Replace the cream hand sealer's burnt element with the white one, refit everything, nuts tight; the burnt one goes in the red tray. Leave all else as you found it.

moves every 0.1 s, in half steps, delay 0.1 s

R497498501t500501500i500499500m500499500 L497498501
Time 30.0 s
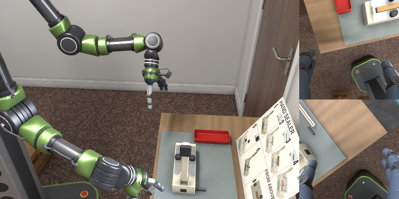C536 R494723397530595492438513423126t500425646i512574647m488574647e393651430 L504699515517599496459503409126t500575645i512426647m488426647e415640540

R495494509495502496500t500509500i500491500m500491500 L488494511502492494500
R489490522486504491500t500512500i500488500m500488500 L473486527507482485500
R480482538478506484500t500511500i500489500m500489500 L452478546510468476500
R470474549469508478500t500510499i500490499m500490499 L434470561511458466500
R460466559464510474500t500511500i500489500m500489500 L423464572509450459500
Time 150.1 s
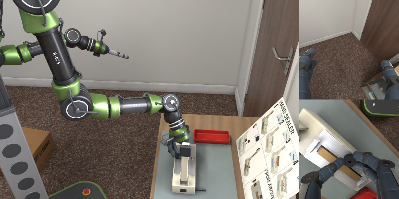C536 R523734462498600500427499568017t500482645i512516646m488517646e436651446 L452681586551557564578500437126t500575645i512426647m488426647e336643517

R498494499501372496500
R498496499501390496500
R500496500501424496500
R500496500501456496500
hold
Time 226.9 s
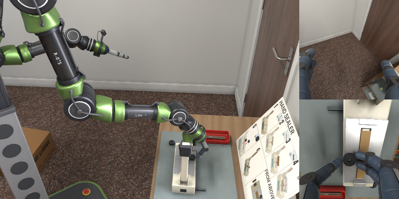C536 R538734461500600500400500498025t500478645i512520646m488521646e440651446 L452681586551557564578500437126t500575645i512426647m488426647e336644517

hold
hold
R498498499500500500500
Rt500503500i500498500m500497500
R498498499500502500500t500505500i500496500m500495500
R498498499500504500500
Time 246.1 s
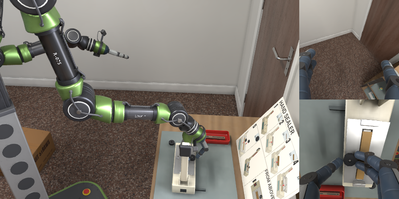C536 R538734460500600500400500497021t500480645i512518646m488517647e440651446 L452681586551557564578500437126t500575645i512426647m488426647e336644517

R498498499500514500500t500503499i500498499m500497499
R498500499500540500500t500507497i500494498m500494498
R498500499500568500500t500510496i500491497m500491497
R498498499500596500500i500492497
R496498499500620500500t500511496i500492497m500492497
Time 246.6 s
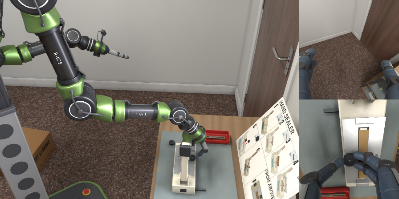C536 R538734460499600500402499520017t500482645i512516646m488515646e441650447 L452681586551557564578500437126t500575645i512426647m488426647e336644517

R498498499498638499500
R499498497498652499500i500493498
R499496497496658499500
R496496499496660499500
R496496499496660501500
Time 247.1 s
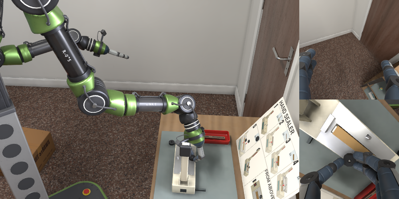C536 R538734460500600501459499591017t500482645i512516646m488515646e455647452 L452681586551557564578500437126t500575645i512426647m488426647e336644517

R496496499497658501500
R496496499499658502500
R496496499499658502500
R496496499499652504500
R496496499499612504500
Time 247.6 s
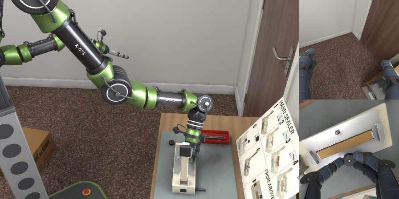C536 R537734460502600500559499580017t500482645i512516646m488515646e474639455 L452681586551557564578500437126t500575645i512426647m488426647e336643517

R496496499501566504500
hold
hold
hold
hold
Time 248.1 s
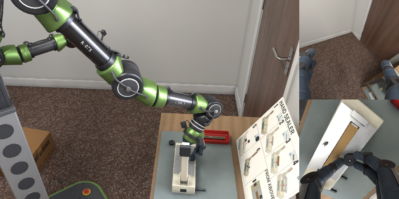C536 R537734460500600500585500552017t500482645i512517646m488515646e478636454 L452681586551557564578500437126t500575645i512426647m488426647e336643517

R498496499500498500500t500507498i500494498m500494498
R498498499500486500500t500502499i500498499m500498499
R500498500500446500500t500499500i500501500m500501500
R500498500500400500500t500498500i500502500m500502500
R498498499500366500500t500498500i500502500m500503500
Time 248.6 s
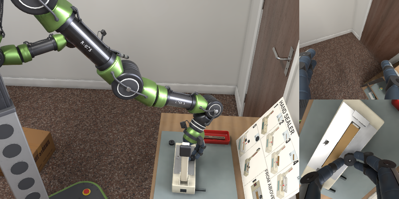C536 R537734460500600500577500563019t500481645i512518646m488516646e476637455 L452681586551557564578500437126t500575645i512426647m488426647e336643517

R497498501500348500500m500502500
R498498499498342499500
R498498499498340499500
R498498499499338497500
R498496499499340497500
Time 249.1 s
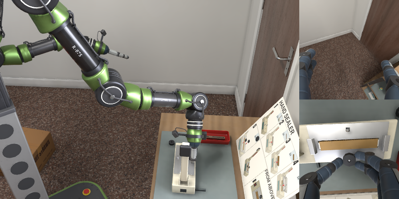C536 R538734460499600501487499599023t500479645i512520646m488518646e458646453 L452681586551557564578500437126t500575645i512426647m488426647e336643517

R498496499499340497500
R498496499499346496500
R500498500499358496500
R500498500501372496500
R502498501501388496500
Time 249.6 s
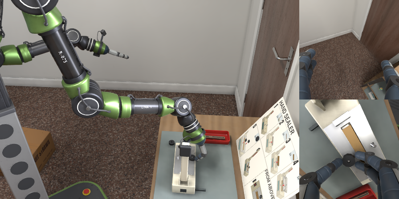C536 R537734460498600500408498539024t500478645i512520646m488518646e442650447 L452681586551557564578500437126t500575645i512426647m488426647e336644517

R503498499501420496500
hold
R501496498501480496500
Ri500501500m500502500
hold
